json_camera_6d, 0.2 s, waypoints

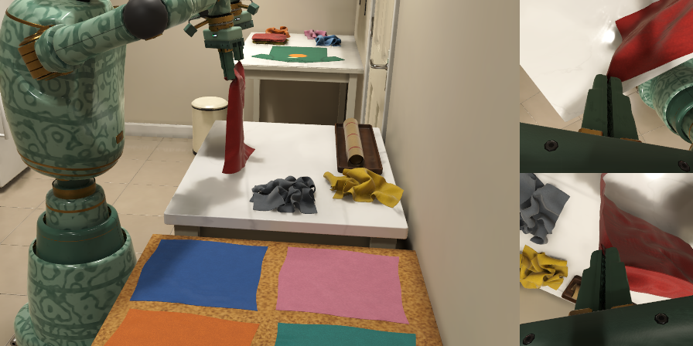R -79 -256 1540, 15 92 36, -63 -19 75, 2. L -62 -346 1741, 16 92 37, -76 35 -54, 2. Base. Camera 1461, 2 -92 -38
{"right": {"position": [-0.079, -0.256, 1.540], "rotation": [-0.764, 0.334, -0.553, -0.629, -0.190, 0.754], "gripper": 0.002}, "left": {"position": [-0.062, -0.346, 1.741], "rotation": [0.626, 0.195, -0.755, -0.764, 0.350, -0.542], "gripper": 0.002}, "base": [0.000, 0.000, 0.000]}

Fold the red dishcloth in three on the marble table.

{"right": {"position": [-0.078, -0.260, 1.541], "rotation": [-0.763, 0.338, -0.551, -0.628, -0.187, 0.755], "gripper": 0.000}, "left": {"position": [-0.060, -0.349, 1.742], "rotation": [0.626, 0.196, -0.755, -0.763, 0.352, -0.542], "gripper": 0.004}, "base": [0.000, 0.000, 0.000]}
